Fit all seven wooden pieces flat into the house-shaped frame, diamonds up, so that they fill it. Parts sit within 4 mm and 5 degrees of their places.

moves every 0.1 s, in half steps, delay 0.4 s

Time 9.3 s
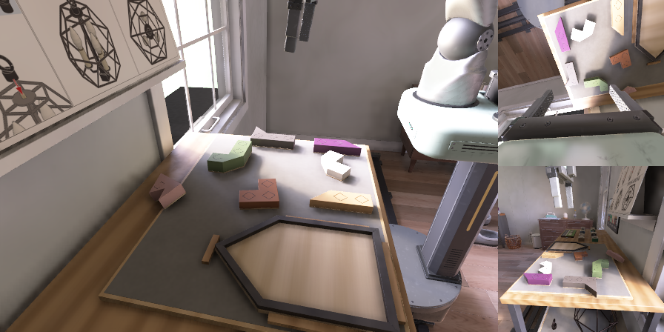C532 R528529413490599506463502407110e614443443

hold
B500504500
B500515500
B500530500
B499543500
B499552500
B500557501
B500559501
B499556500
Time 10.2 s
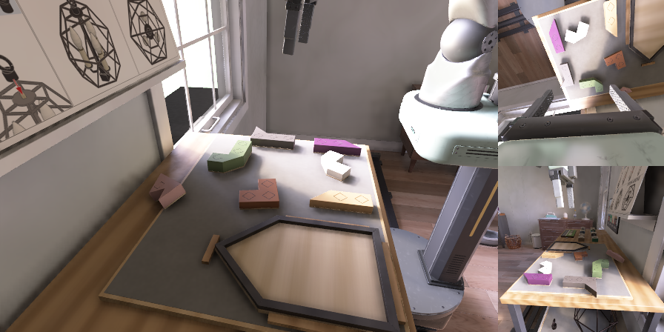C532 R526529404490599506463502407110e612443437

B499548500
B500538500
B500525500
B500510500
hold
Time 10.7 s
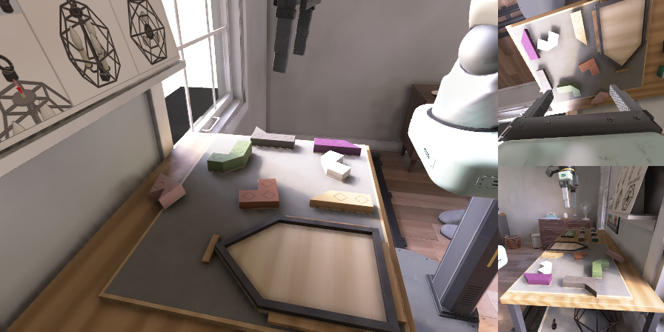C532 R519529371490599506463502407110e604443402

hold
hold
hold
hold
R500502500
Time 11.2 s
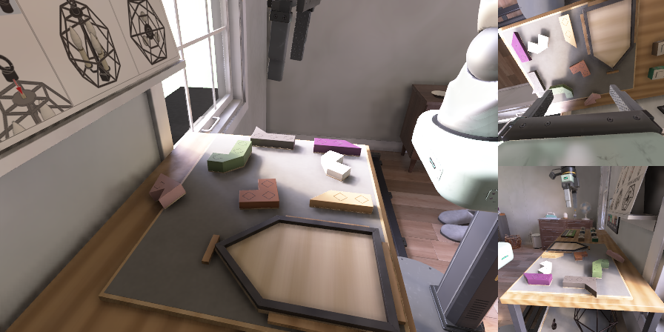C532 R518529365490599506463502407110e603443395

R500510500e500510500
R500522500e500524500
R500534500e500536500
R500542500e500540500
R500552500e498542500
R500550500e498542500
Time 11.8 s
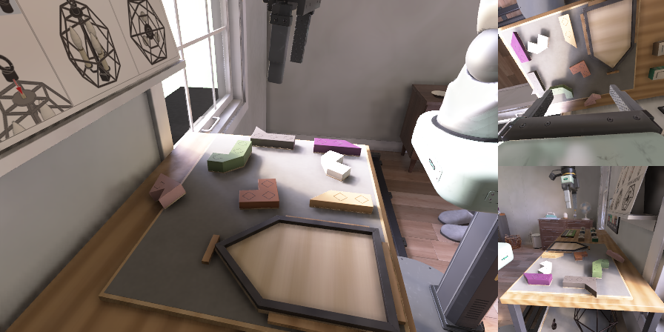C532 R518530365490599506463502407110e603443395

R500544500e500542500
R500540500e500542500
R500540500e500542500
R500540500e500542500
R500540500e500542500
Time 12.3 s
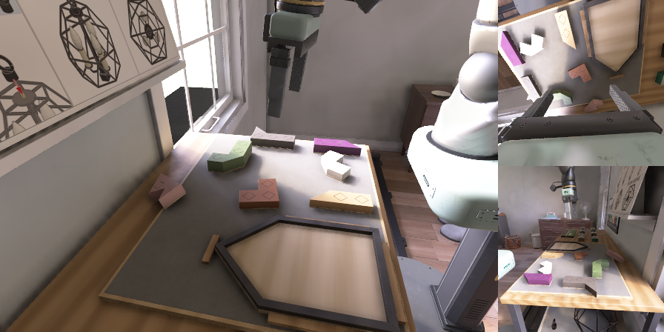C532 R518543365490599506463502407110e602454395

R500542500e500542500
R500542500e500542500
R500542500e500542500
R500540500e500542500
R500540500e500542500
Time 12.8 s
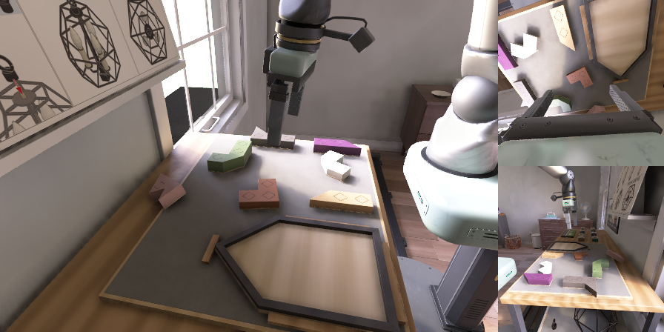C532 R518554365490599506463502407110e603466395

R500540500e500542500
R500538500e502542500
R500528500e504538500
R500514500e502522500
R500504500
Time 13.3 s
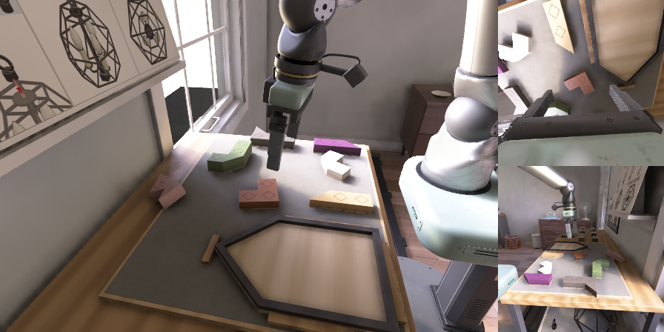C532 R518567365490599506463502407110e603480395

hold
hold
hold
R528506499495498507460
R559512497490494517460
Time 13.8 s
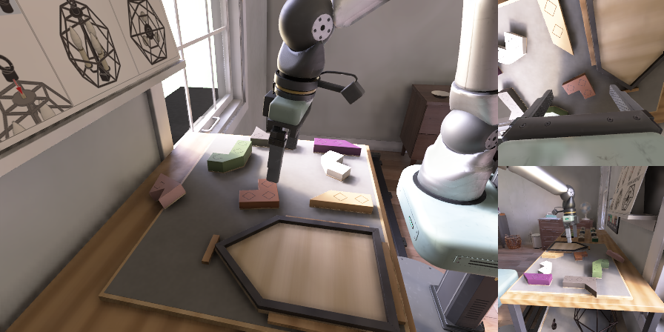C532 R518571365490599506463502407110e603485395

R589516496489490521464
R603526496492486517500
R609532497501486512500
R599538496511488509500
R571538496515490508500
R540534499515494506500
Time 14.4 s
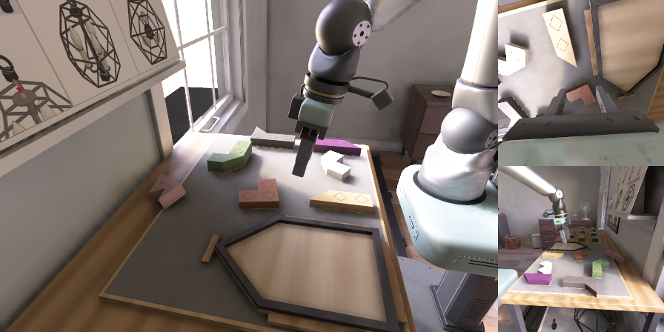C532 R532574364478598499469492405057e623480402

R516522500510498503500
hold
hold
hold
R492524503
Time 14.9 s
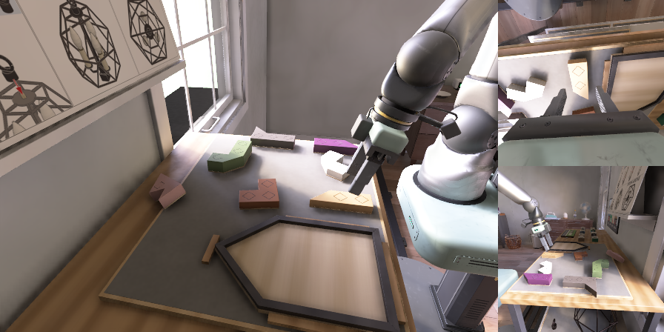C532 R552584364470595506478499402057e632480405

R485544506502502498500
R485546504
R490534503500500500500
R494518501
hold
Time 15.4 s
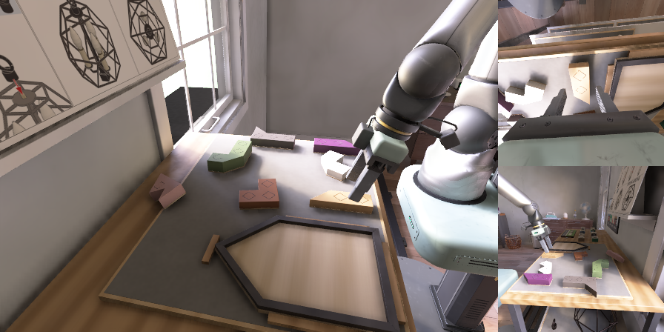C532 R550589364471595507478501403057e628480403

hold
R500500500500500500474
hold
hold
hold
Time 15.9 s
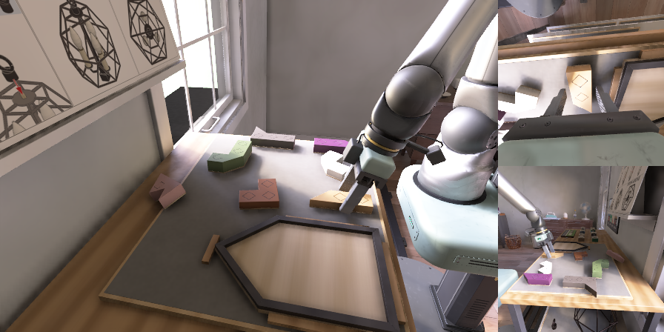C532 R549593365471595507478501403057e624480401

hold
R500500500500500500492
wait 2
R502480500
R504460500
R504452498498502500500
R500452496494508499500
R499456492480528496500
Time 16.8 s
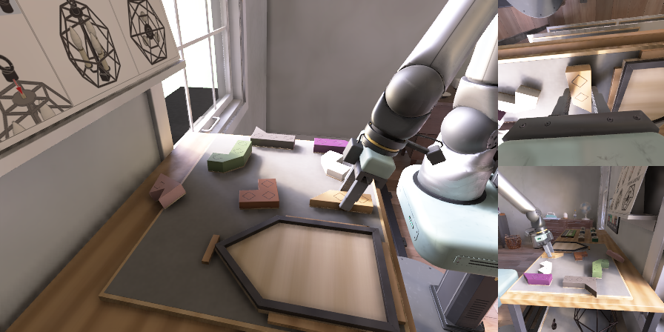C532 R549593365471595507478501403038e624480401

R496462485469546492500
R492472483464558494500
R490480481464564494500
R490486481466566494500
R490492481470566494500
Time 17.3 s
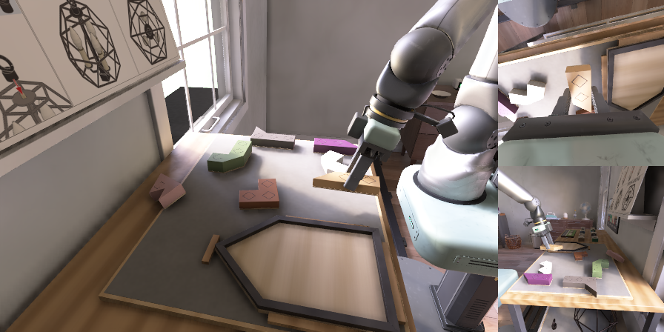C532 R549579363474597499459488410038e632480405

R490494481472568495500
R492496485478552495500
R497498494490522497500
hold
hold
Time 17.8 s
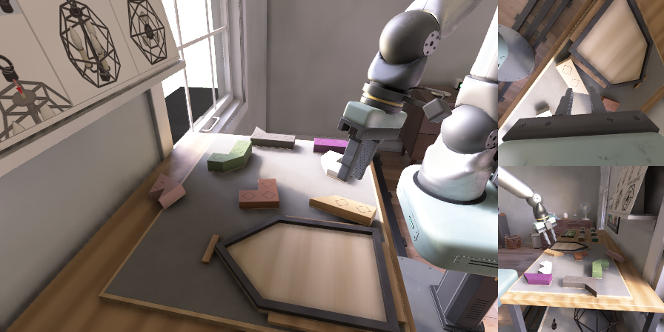C532 R546576358474596486414470459030e633480405

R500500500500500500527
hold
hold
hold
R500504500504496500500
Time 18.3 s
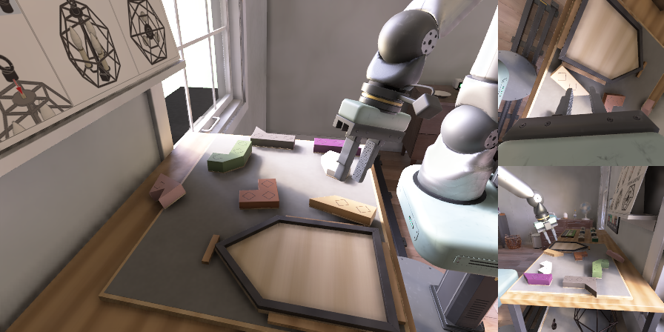C532 R546575357474595485410470469032e633480405

R502516502512486503500
R504526502520478504500
R506526503524472503500
R508522501526470503500
R508518501526470503500
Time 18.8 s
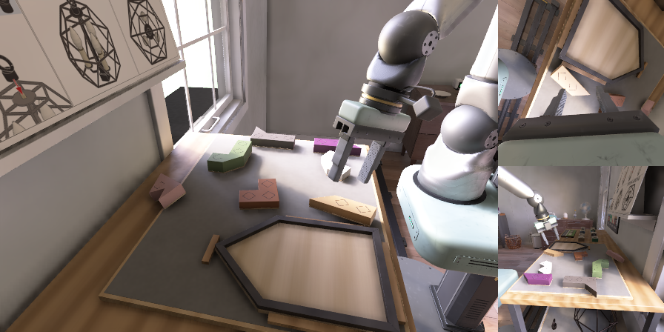C532 R546576357474595486411470466057e632480405

R510518501526470501500
R508520501526470499500
R506522501524472499500
R504528502522476499500
R500532504516482498500
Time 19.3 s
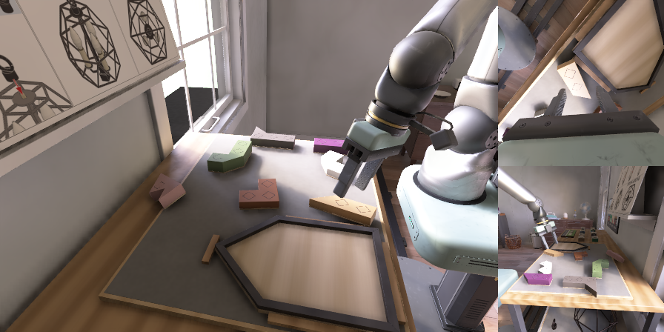C532 R548583357473596503427481435057e627480402

R496532504508490499500
R494526503502496500473
hold
hold
hold
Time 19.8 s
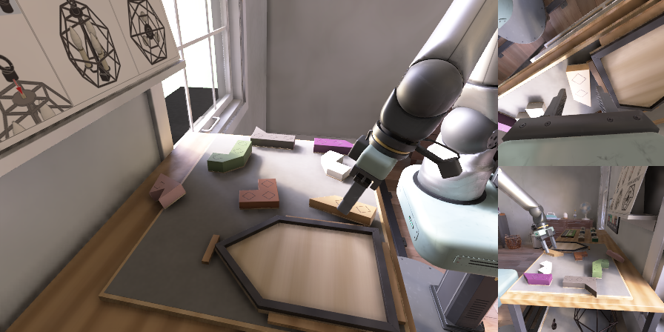C532 R549590358472595514441495420057e621481399

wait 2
R502482500
R502462500
R502452498498502500500
R502450496494508499500
R499454492478524497500
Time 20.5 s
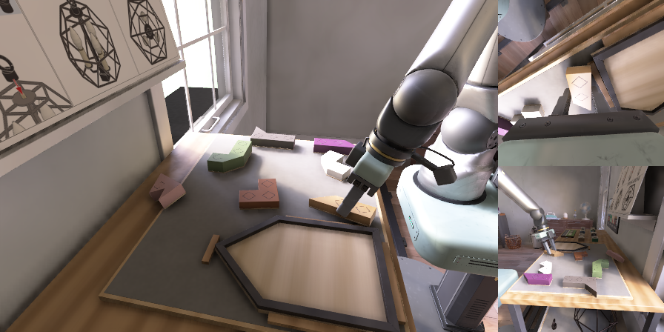C532 R548591358472595514441495419038e619481398

R493462487464542496500
R491472487458554495500
R490480485458558497500
R490486485462562498500
R490490485466564496500
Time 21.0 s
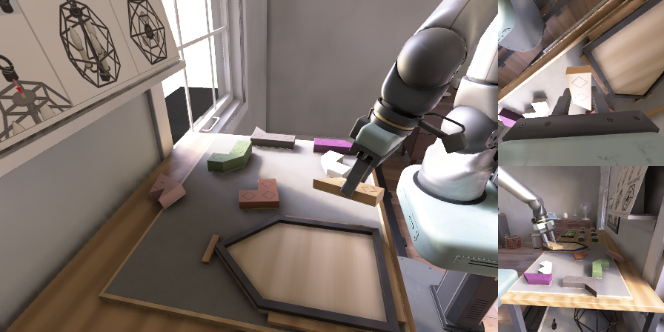C532 R548579357475597506431487429038e626480401

R490494485470566494500
R488498484475566493500
R488498484477566491500
R488500484479568489500
R488502484479568487500
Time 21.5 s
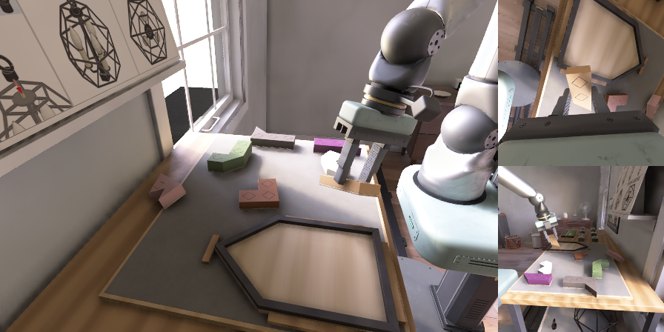C532 R545575352475596485404473494038e630480404

R490504485481568488500
R490506485482568486500
R488508484482568484500
R488510484484566478500
R488510484489564473500
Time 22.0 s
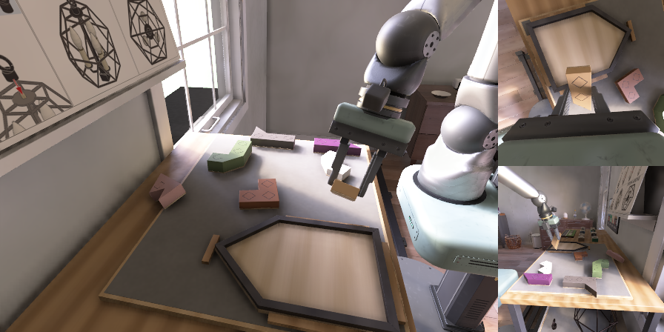C532 R542575348473595483419488558038e626480402

R489514487496562463500
R489516487499560458500
R489518487503554454500
R493520489508546451500
R493522491510540453500
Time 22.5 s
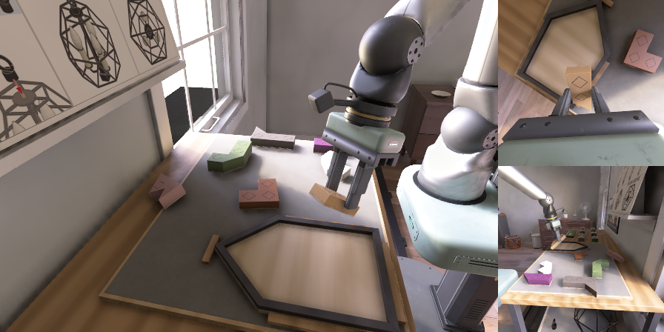C532 R539578344487598486469509595038e614482398

R495522493509532457500
R497526494508522465500
R496528496507516475500
R498516498503508488500
hold
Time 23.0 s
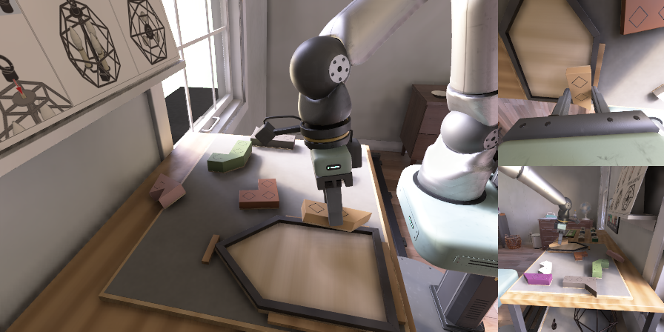C532 R537583341522597491512507599038e596488393

R500500500500500500500
hold
hold
R502504500
R504508498500498500500
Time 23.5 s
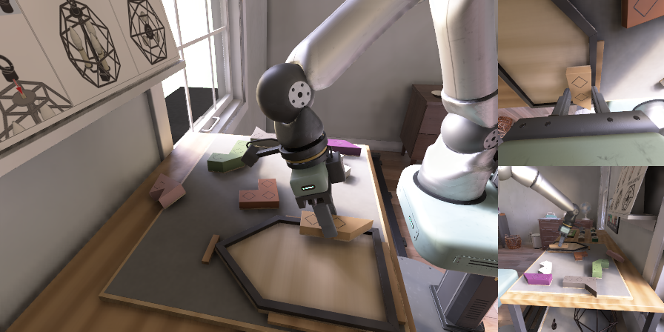C532 R536587341536593492523500597038e585494389

R502510498
R500512498
R500512500
R502510502
R502510504
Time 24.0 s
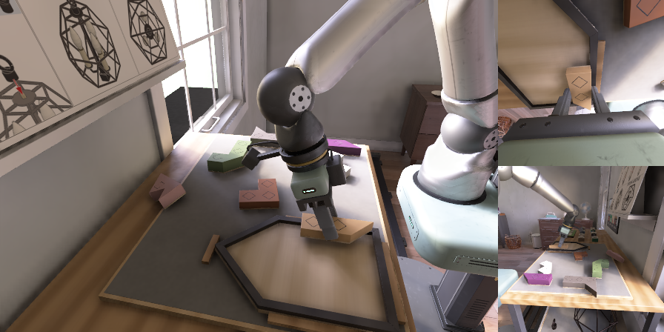C532 R537588340536593492522500598038e584494389

hold
R500504500502500500500
hold
hold
R500500500500500500500
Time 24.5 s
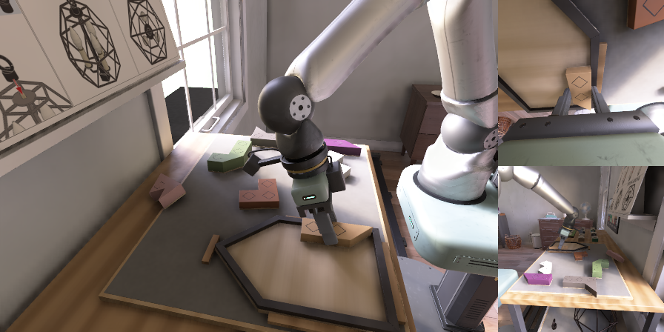C532 R537591341536593492522500598038e583495389

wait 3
R500500500500500500510
R500500500500500500508
hold
hold
R498496500500500502500
R490484503499500510500
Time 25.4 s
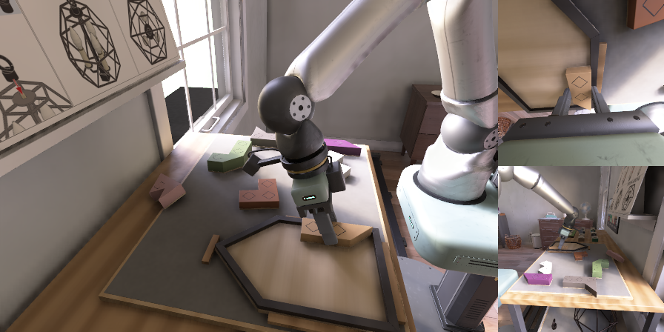C532 R537591341536593492522500598049e583495389

R479472508497500522500
R462472516495500544500
R441478521492500564466
R420482529494500572500
R401484535494498568500
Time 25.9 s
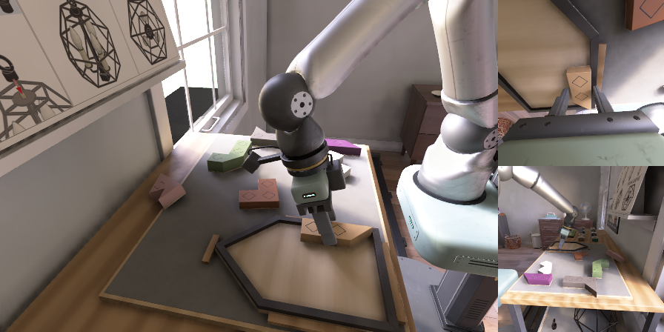C532 R536589341533594492522501598046e585494389

R389484537498496548500
R380486542503494529500
R376492542506494515500
R378492544507494509500
R378496542509494505500
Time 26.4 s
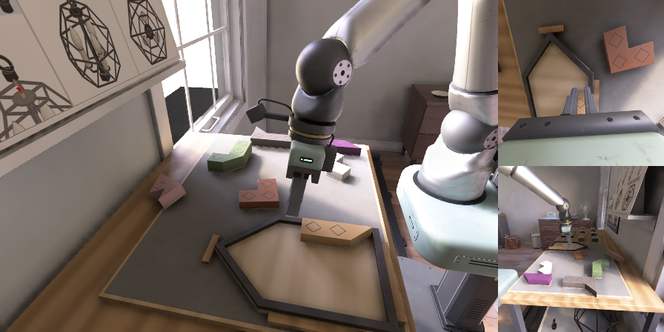C532 R518583347479597486516517597012e600486395

R380498542512496503500
R383502538515496510500
R389506537518498516500
R414510526516498518500
R442512515512500518500
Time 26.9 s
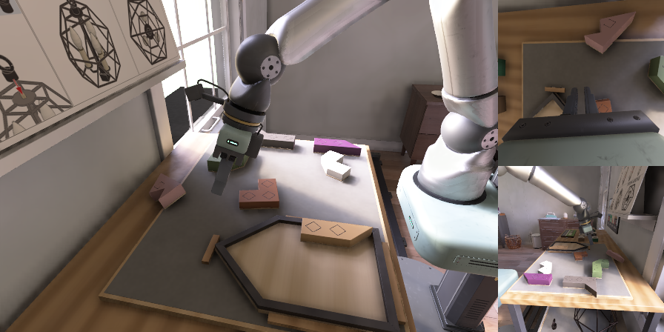C532 R481580360466594491507512599012e579497394

R473506509
R492502501502500504500
R500500500
hold
hold
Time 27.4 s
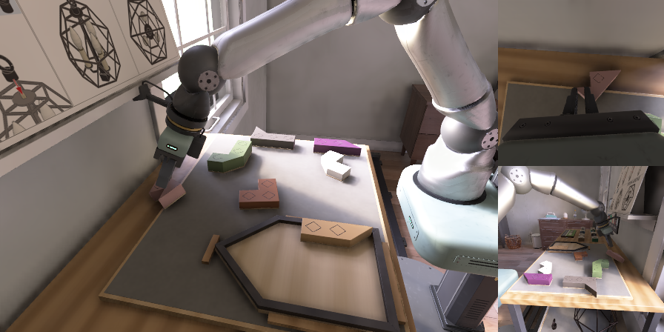C532 R458583368454589502505500600012e568506390

R500502500
R490518501504502498500
R482534502507504495500
R480538502505504495500
R484530502
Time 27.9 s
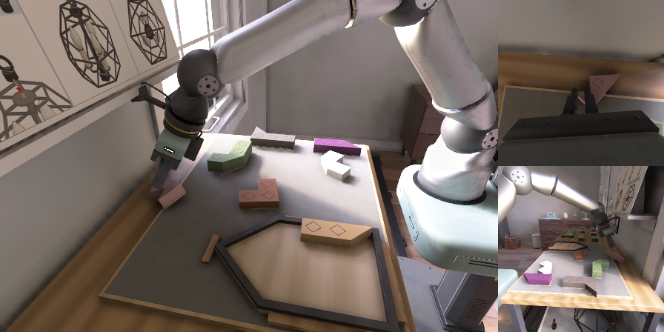C532 R458583368454589503505500600012e568506390

R486526500
R492524501
R506514501
R520504500
R526498499
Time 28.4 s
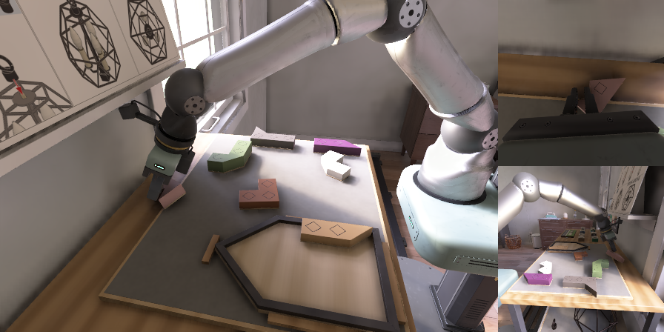C532 R453592368456590507508496600012e562513388

R528500499
R529500497
R528500499
R526502499
R524502499
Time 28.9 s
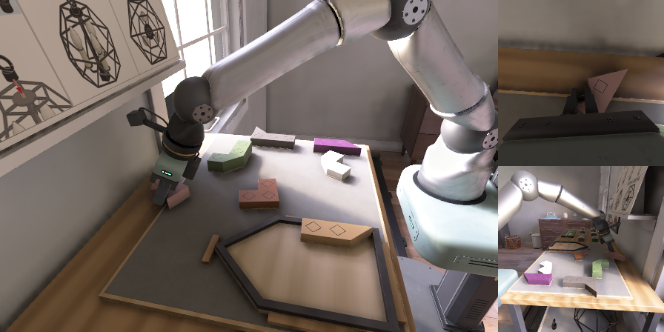C532 R458593368456590506507496600012e565509387

R514502500
hold
hold
R506480499
R510456497
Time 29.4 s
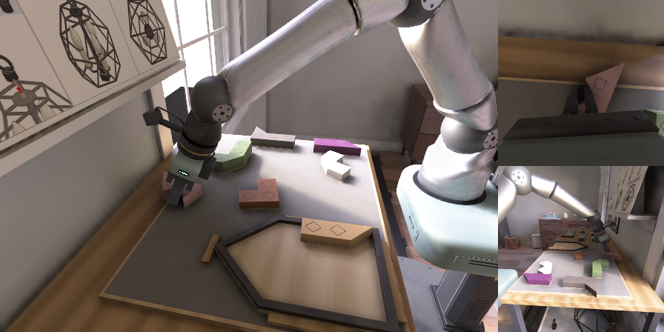C532 R464593368456589507507496600012e569505387

R514444498
R520446502500504500540
R537446512496520500540
R546452522494540501540
R519484526496554504521
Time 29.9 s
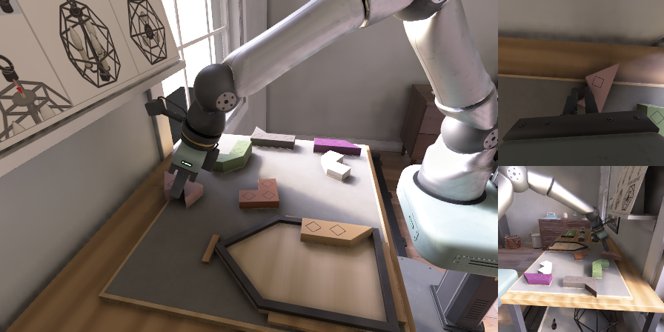C532 R466587368456590507508496600012e572503388

R485518524499558506500
R464534518503542506500
R461530507504520504500
R473520505504508502500
hold
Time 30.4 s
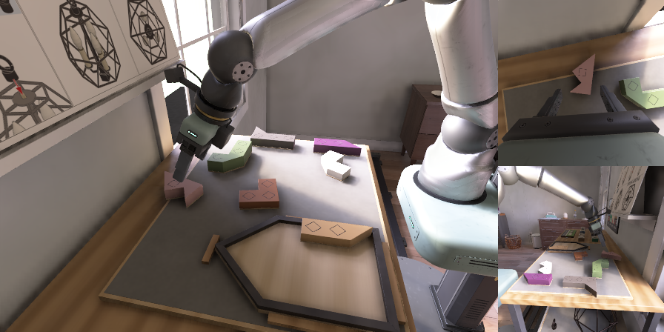C532 R472578372458589517539500592073e581497386

hold
hold
R493516505
R485532510498498500500
R482536512
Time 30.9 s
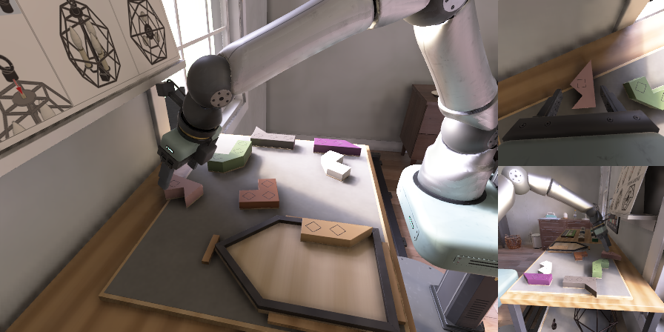C532 R466583374459587526553499585073e574504380

R487528511
R489524507
R489522505
R494512503
R498504502
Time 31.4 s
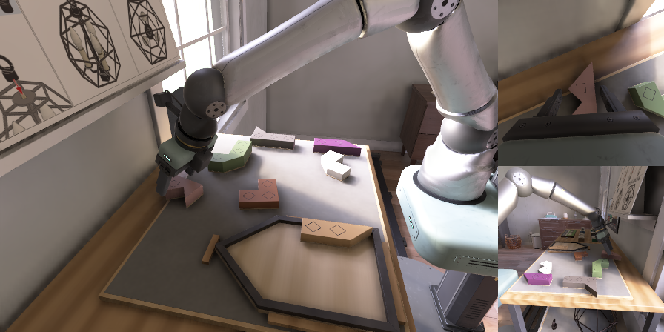C532 R463589377459588525552500585073e570507380

hold
R500500500500500500474
hold
hold
hold
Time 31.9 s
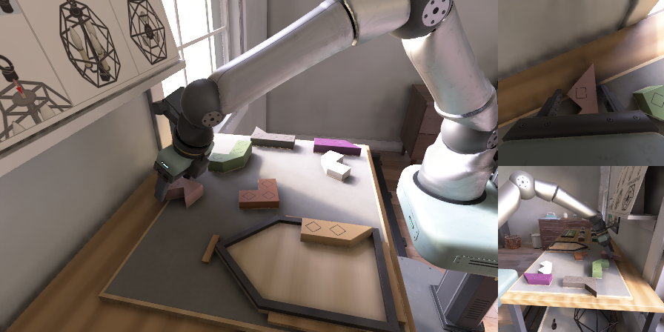C532 R461593377459588525552500586073e568509380

hold
R500500500500500500492
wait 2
R504480496500496500500
R509462491496492496500
R518462482491476489500
R525474473488456482500
R534478464490444485500
